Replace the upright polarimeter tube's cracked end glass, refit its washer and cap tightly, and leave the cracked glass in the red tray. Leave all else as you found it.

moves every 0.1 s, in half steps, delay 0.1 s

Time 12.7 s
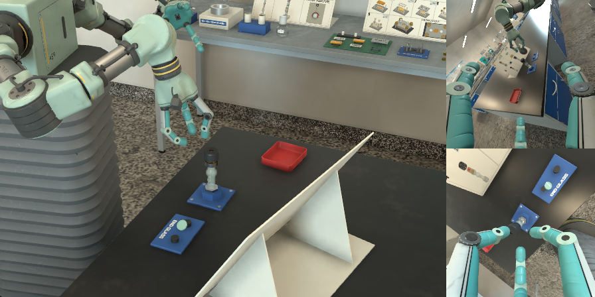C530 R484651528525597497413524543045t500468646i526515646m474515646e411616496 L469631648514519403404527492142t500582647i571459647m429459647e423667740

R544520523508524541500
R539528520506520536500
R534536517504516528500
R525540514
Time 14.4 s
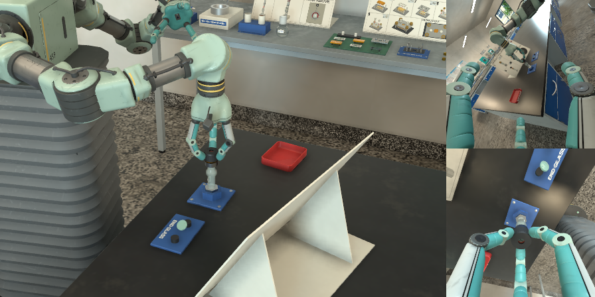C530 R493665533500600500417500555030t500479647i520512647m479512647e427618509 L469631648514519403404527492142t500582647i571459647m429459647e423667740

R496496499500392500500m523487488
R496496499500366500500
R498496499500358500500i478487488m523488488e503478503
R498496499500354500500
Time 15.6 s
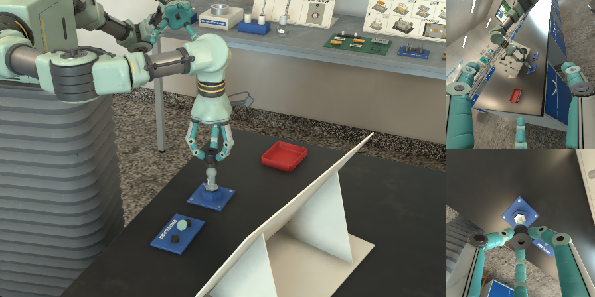C530 R493665533500600500501500400029t500479646i520511646m479512646e426607509 L469631648514519403404527492142t500582647i571459647m429459647e423667740

R498498499500354500500
R498498501500354500500
R498498501500378500500t500508497i488493495m512494495
R498498501500420500500t500499500i500499500m500499500
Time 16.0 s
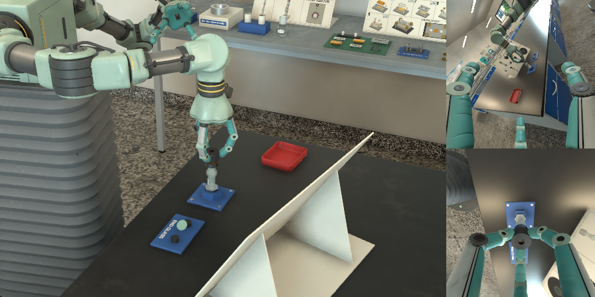C530 R493665533500600500573500431029t500479646i520511646m479512646e426604509 L469631648514519403404527492142t500582647i571459647m429459647e423667740

R498498499500486500500t500498500i501501500m499501500
R498498499500554500500t500498500i502501500m498501500
R498498499500604500500t500497500i503502500m497502500
R496498499500630500500t500494500i505503500m495503500
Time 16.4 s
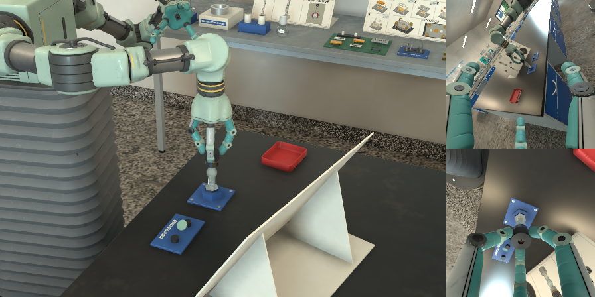C530 R493665533500600500577500436034t500476646i522512647m477513647e426604509 L469631648514519403404527492142t500582647i571459647m429459647e423667740

R496498499500640500500m497502500
R496498501499644498500t500496500e504526501
R498496501499644498500i501501500
R498498501499644498500
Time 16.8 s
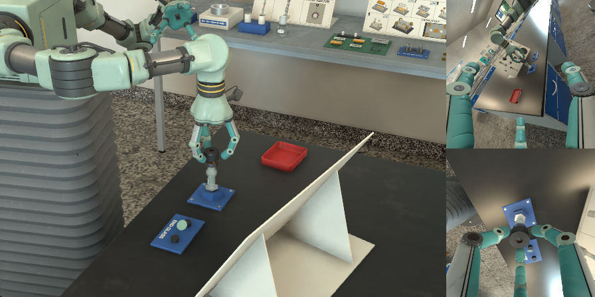C530 R493665533500600500512500401044t500470646i526515647m474515647e426607508 L469631648514519403404527492142t500582647i571459647m429459647e423667740

R498498501500644500500
R498498501500644500500
R496498501500644500500
R498496501500644500500e508528506
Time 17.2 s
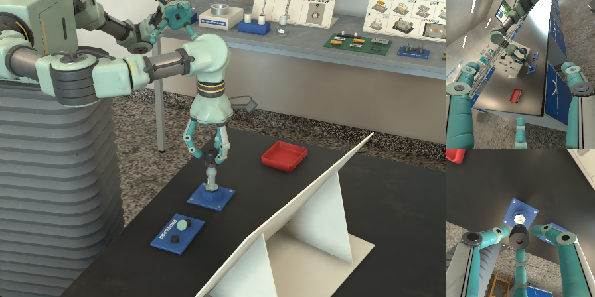C530 R493665533500600500438500422044t500470647i526515647m474515647e426610509 L469631648514519403404527492142t500582647i571459647m429459647e423667740

R496498501500644500500
R496498501500644500500
R496498499500644500500
R498498499499644498500
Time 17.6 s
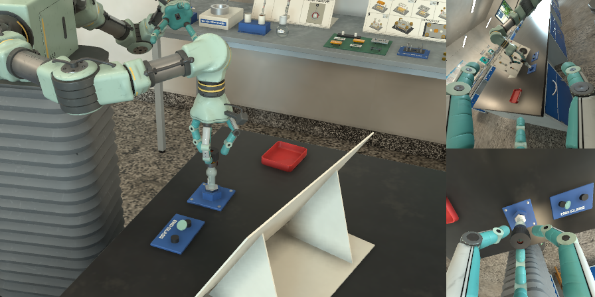C530 R493665533500600500401500489044t500470647i526515647m474515647e427615509 L469631648514519403404527492142t500582647i571459647m429459647e423667740

R498498499499644498500
R498498501500644500500
R498498501500644500500
R498496501500644500500e506506507
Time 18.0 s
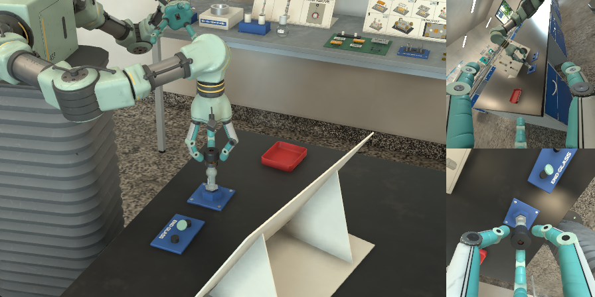C530 R493665533500600500423500563044t500470647i526515647m474515647e427618509 L469631648514519403404527492142t500582647i571459647m429459647e423667740

R498498499500644500500
R498496499500644500500e503496503
R496496499500646500500
R498496501500644500500e504502505
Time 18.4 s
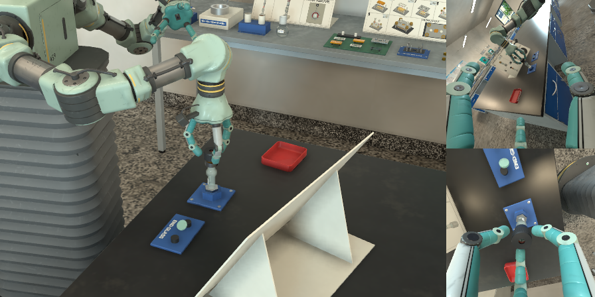C530 R493665533500600500491500600044t500470647i526515647m474515647e427618509 L469631648514519403404527492142t500582647i571459647m429459647e423667740

R496498501500644500500e504504505
R498498501500644500500e504500505
R498498501500644500500e503496503
R498498501499644498500
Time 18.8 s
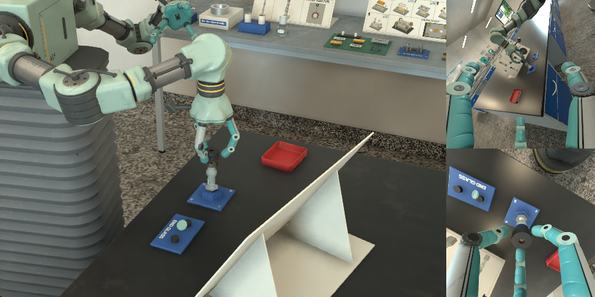C530 R493664533500600500565500576044t500470647i526515647m474515647e427619509 L469631648514519403404527492142t500582647i571459647m429459647e423667740

R498498499499622498500t500505500i495497500m505497500
R498496499500580500500
R498496499500540500500t500505500i495497500m505497500
R496498501t500505500i495497500m505497500
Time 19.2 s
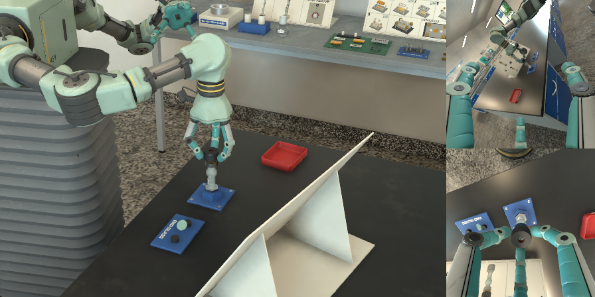C530 R493665533500600499597500525036t500474647i523513647m478513647e427620509 L469631648514519403404527492142t500582647i571459647m429459647e424668740

Rt500505500i495497500m505497500
Rt500501500i498499499m502499499
Rt500506497i490494495m510495495
Rt500513494i481489490m517490490
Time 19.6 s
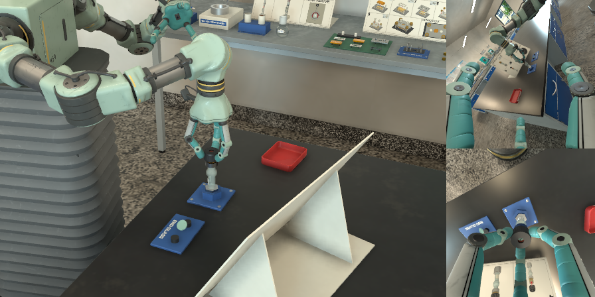C530 R493664533500600499598500521033t500476647i522512648m479512647e427620509 L469631648514519403404527492142t500582647i571459647m429459647e424668740

R498498499500492500500t500517492i477487487m521488488
R498496499500456500500t500515493i479489489m519489490
R498496499500414500500t500514494i481489490m518490491
R498496501500380500500
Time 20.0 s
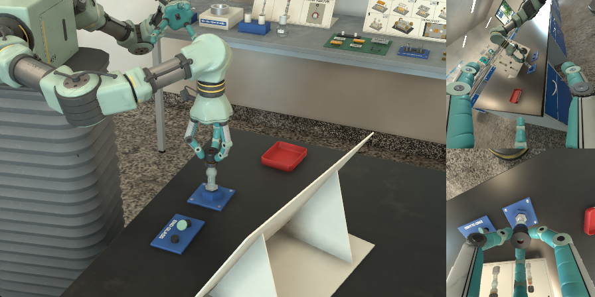C530 R493665533500600499595500532029t500477646i520512646m480510646e427619509 L469631648514519403404527492142t500582647i571459647m429459647e424668740

R498496501500362500500t500513494i483489491m518491491
R498496499500358500500
R498496499500356500500t500513495m517492492
R498496499500356500500i484489492
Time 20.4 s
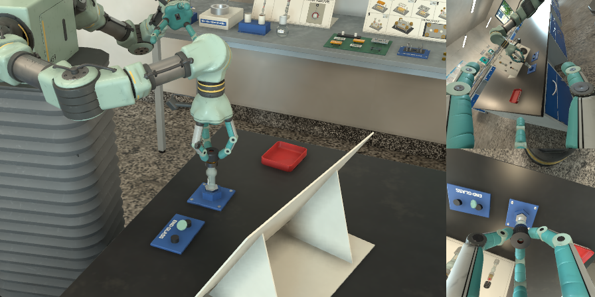C530 R493665533500600499549501587030t500477646i520512646m480510646e427615509 L469631648514519403404527492142t500582647i571459647m429459647e424668740

R498496499500354500500t500512495
R496496499500354500500
R496496499500356500500
R498496501500356500500
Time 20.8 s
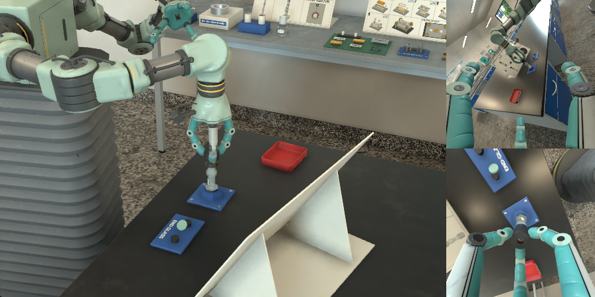C530 R493665533500600500471500596030t500477646i520512647m480511646e426611508 L469631648514519403404527492142t500582647i571459647m429459647e424668740

R498496501500356500500
R498496501500356500500
R498496501500354500500
R498496499500354500500
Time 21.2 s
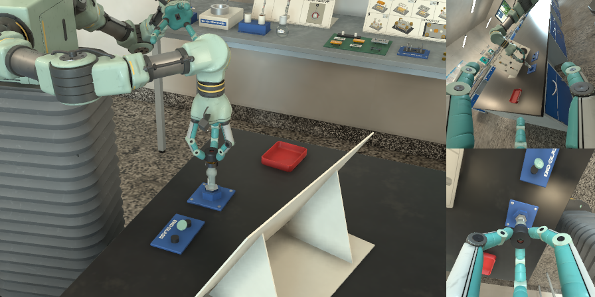C530 R493665533500600500412500547030t500477646i520512647m480511646e426607509 L469631648514519403404527492142t500582647i571459647m429459647e424668740

R496496499500354500500
R498496499500356500500
R498496499499356498500
R498496501499356498500
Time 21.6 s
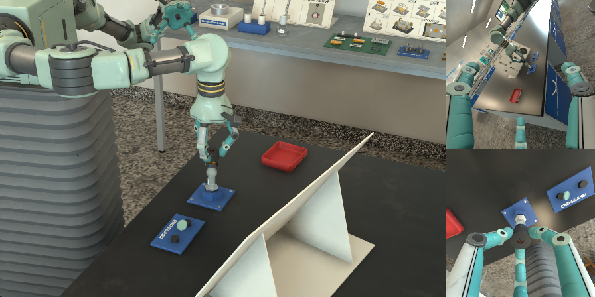C530 R493664533500600500405500470030t500477646i520512647m480511646e426604509 L469631648514519403404527492142t500582647i571459647m429459647e424668740

R498496501499356498500
R496498499500356500500
R496496501500354500500
R498496499500354500500
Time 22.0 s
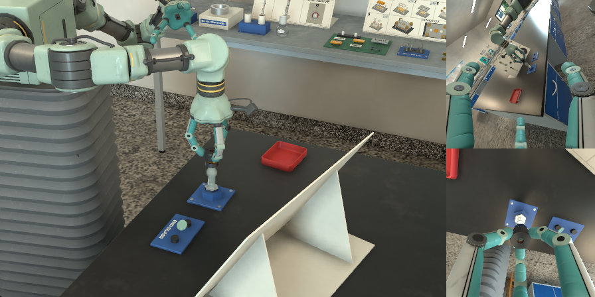C530 R493664533500600500455500411030t500477646i520512647m480511646e426601509 L469631648514519403404527492142t500582647i571459647m429459647e424668740

R498496499500354500500
R498496499500356500500
R498496501500356500500
R498496501500356500500
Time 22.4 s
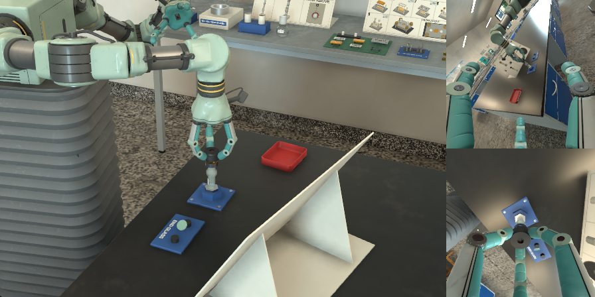C530 R493664533500600500532500405030t500477646i520512647m480511646e426599510 L469631648514519403404527492142t500582647i571459647m429459647e424668740

R498496501499362498500t500509496i488491494m513494495
R498496501499400498500t500503499i496497499m504498499
R498496501499450498500t500499500i501500500m499500500
R496498501500522500500t500498500i502501500m498501500
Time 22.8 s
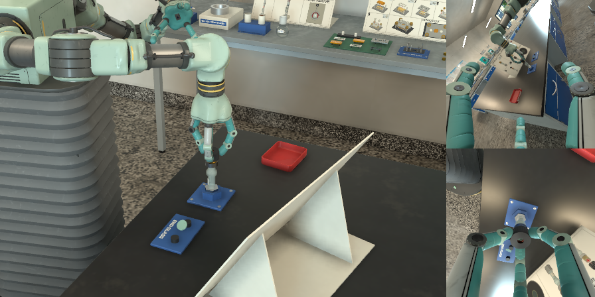C530 R493664533500600500585500447031t500476646i521512647m480511647e426598510 L469631648514519403404527492142t500582647i571459647m429459647e424668740

R496498501500580500500t500497500i503502500m498502500
R496498499500620500500t500496500i503502500m497502500e508518500
R498498499500638500500t500495500i504503500m496503500
R498498499500642500500
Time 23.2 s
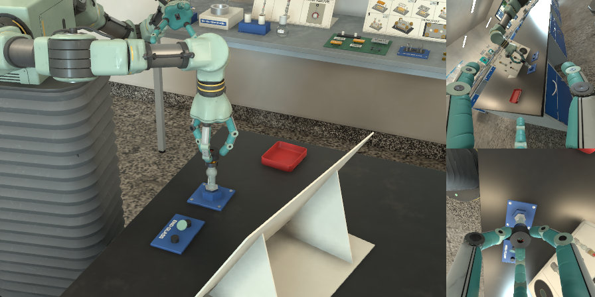C530 R493664533500600500558500418039t500472647i524514647m477513647e426599510 L469631648514519403404527492142t500582647i571459647m429459647e424667740

R498500499500644500500t500499500i502501499
R496498501500644500500
R496498501500644500500
R496498501500644500500
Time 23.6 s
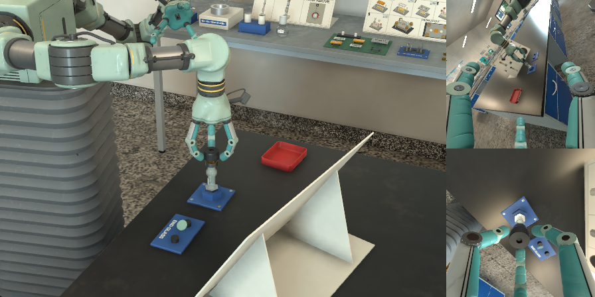C530 R493664533500600500483500402044t500470647i526515646m474515647e426601509 L469631648514519403404527492142t500582647i571459647m429459647e423667740

R498498501499644498500
R498498499499646498500
R498498501499646498500
R496498499500644500500
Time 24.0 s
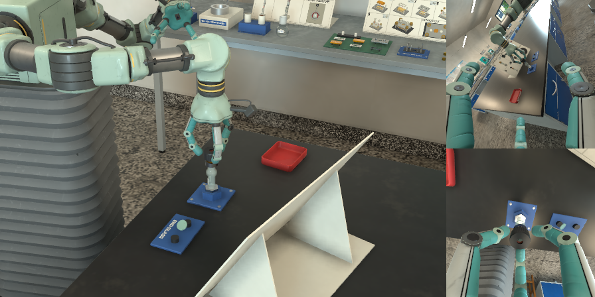C530 R493664533500600500417500443044t500470647i526515646m474515647e426604509 L469631648514519403404527492142t500582647i571459647m429459647e423667740

R498496501500644500500
R496498501500644500500
R498498501500644500500
R496498501500644500500e505526503
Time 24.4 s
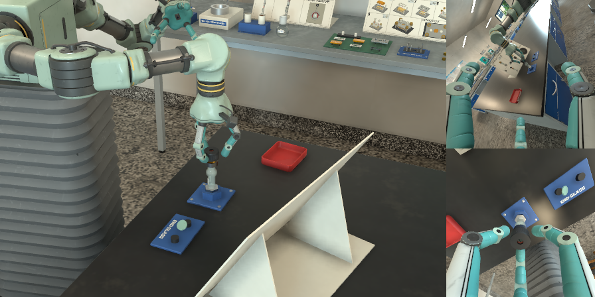C530 R493664533500600500402500519044t500470647i526515646m474515647e426606509 L469631648514519403404527492142t500582647i571459647m429459647e423667740

R498498501500644500500
R498498501500644500500
R498498501499644498500
R498498501499644498500
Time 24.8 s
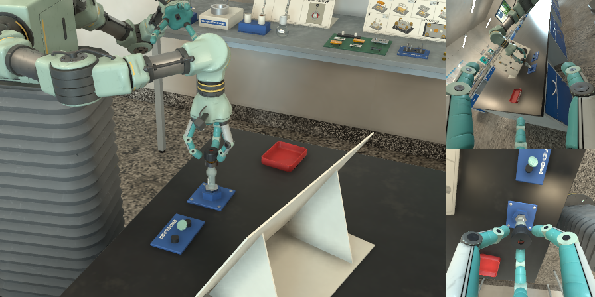C530 R493664533500600500445500583044t500470647i526515646m474515647e426610509 L469631648514519403404527492142t500582647i571459647m429459647e424667740

R496498501500644500500
R496498499500644500500
R496498501500644500500
R498498501500644500500
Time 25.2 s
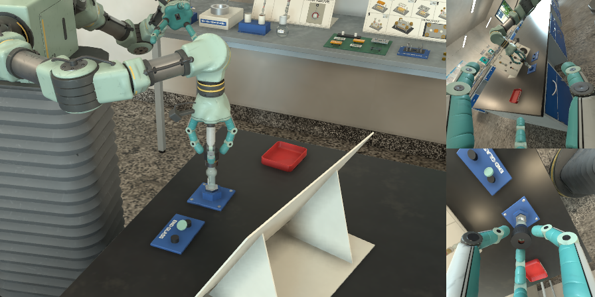C530 R493665533500600500520500598044t500470647i526515646m474515647e427614509 L469631648514519403404527492142t500582647i571459647m429459647e424667740

R498498501500644500500e509532508 Le501500498
R498498501500644500500
R498498499499638498500t500504500i497498500m504498500
R496498499499602498500t500505500i496498500m505497500
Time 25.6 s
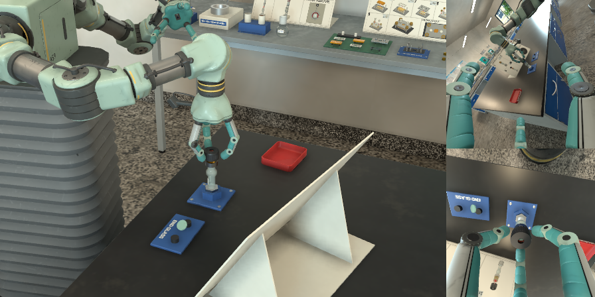C530 R493665533500600500584500554044t500470647i526515646m474515647e427618509 L469631648514519403404527492142t500582647i571459647m429459647e423667740

R496498499500560500500t500505500
R498496501t500505500i496498500m505497500
Rt500505500i496498500m505497500
Rt500501500i500500501m502499500
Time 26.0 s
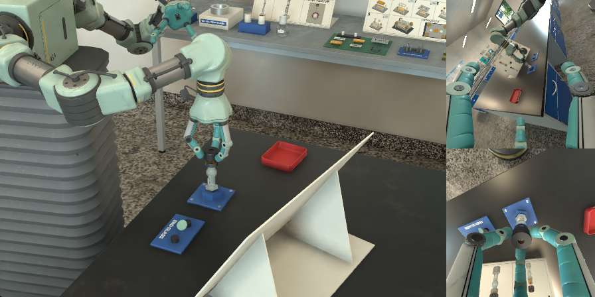C530 R493665533500600500598500522034t500476647i523513647m479512647e427620510 L469631648514519403404527492142t500582647i571459647m429459647e423667740

Rt500505498i494497498m507496497
Rt500509495i488493494m513493493
Rm512493494
R496498499499476498500t500509496
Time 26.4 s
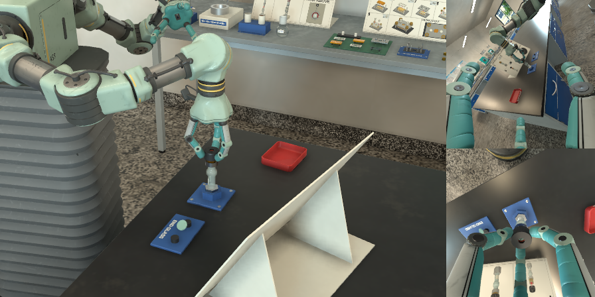C530 R493665533500600500598501521031t500477646i522512646m481511647e428620510 L469631648514519403404527492142t500582647i571459647m429459647e423667740

R496496501499434498500
R496496499500394500500
R498496501500368500500
R498496499500360500500
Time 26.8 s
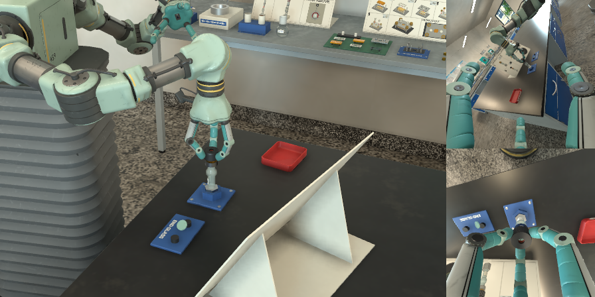C530 R492665533500600499584500554031t500477646i521512646m481511646e427617509 L469631648514519403404527492142t500582647i571459647m429459647e423667740

R498496499500356500500t500510496i487492494m513493493
R498496499500356500500t500512496i485491493m515492493
R498496501500356500500t500512495m516492492
R496496501500356500500
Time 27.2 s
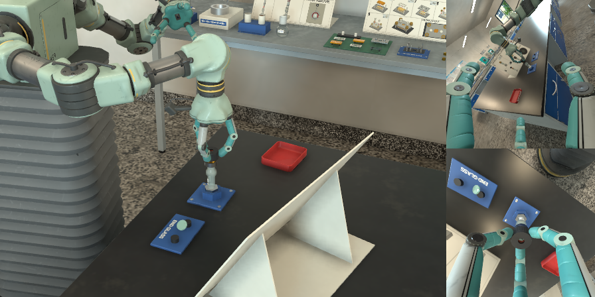C530 R493665533500600500521500598030t500477646i521512646m481511646e426613508 L469631648514519403404527492142t500582647i571459647m429459647e423667740

R496496501500354500500
R496496501500354500500i484490492m515491492
R498496501500354500500
R498496501500356500500
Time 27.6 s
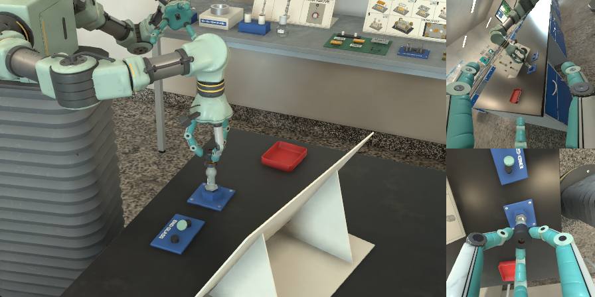C530 R493665533500600500444500583030t500477646i521512646m481511646e426609508 L469631648514519403404527492142t500582647i571459647m429459647e423667740

R498496499500356500500
R498496499500356500500
R496496499500356500500
R498496501500354500500
